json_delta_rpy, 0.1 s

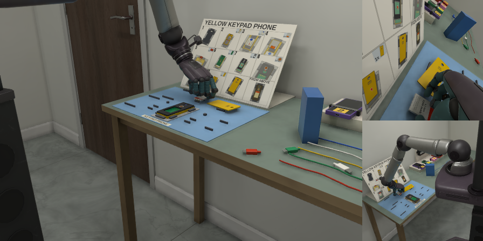R 583 -166 5, 7 -2 -100, -31 -95 0, 20, tips 17 22 106, 17 71 108, 6 43 74, -9 40 66, -22 39 59. Base. Camera -418 -607 366, 82 43 -37, 46 -89 -2

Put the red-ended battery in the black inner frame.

{"arm": {"grip": 0.16, "thumb": {"thumb_x": 1.2, "thumb_y": 5.2, "thumb_z": -0.2}, "index": {"index_x": 1.0, "index_y": -5.1, "index_z": 0.1}}}
